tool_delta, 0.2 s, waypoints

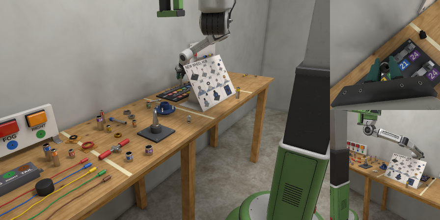R 94 474 1728, -17 82 54, 95 0 30, 25. Base. Camera 567, -2 40 92, 100 5 0

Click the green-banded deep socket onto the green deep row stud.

R494501507500500500475 B500500500
